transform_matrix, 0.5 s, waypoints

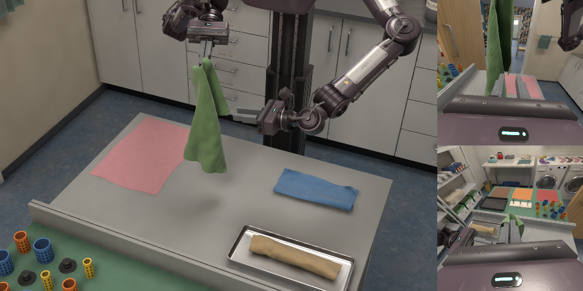R 571 -35 1296, 85 24 -47, 28 -96 0, 2. L 552 63 1141, 4 -99 -14, -100 -4 0, 24. Base. Camera 1770 570 2069, -71 -33 -62, -42 91 -1
right matrix: 0.453 0.278 0.847 0.571 0.132 -0.961 0.244 -0.035 0.882 0.001 -0.472 1.296; gripper: 0.002
left matrix: 0.003 -0.999 0.035 0.552 -0.139 -0.035 -0.990 0.063 0.990 -0.002 -0.139 1.141; gripper: 0.024
base: 0.000 0.000 0.000

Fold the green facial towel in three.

right matrix: 0.453 0.277 0.847 0.571 0.131 -0.961 0.245 -0.035 0.882 0.000 -0.472 1.296; gripper: 0.000
left matrix: 0.002 -0.999 0.037 0.554 -0.139 -0.036 -0.990 0.030 0.990 -0.003 -0.139 1.139
